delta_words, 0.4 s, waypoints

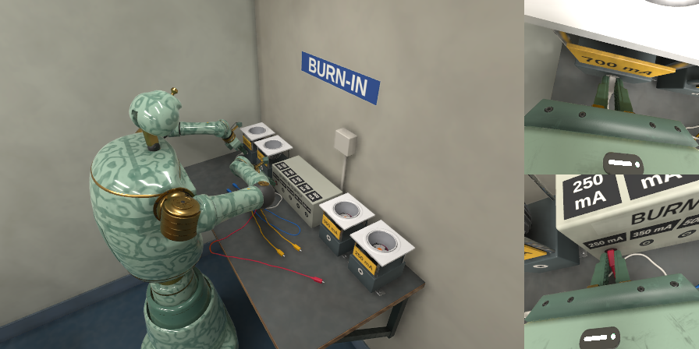R 1 898 1168, 63 70 35, 46 2 -89, 12. L -146 899 1457, 48 84 26, 46 1 -89, 12. Base. Camera 960, -3 59 81, 100 5 0

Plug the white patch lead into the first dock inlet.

R left 3 up 5 near 7 tipaway 0 open 24 L left 3 up 4 near 5 ccw 1 open 26 B499500500
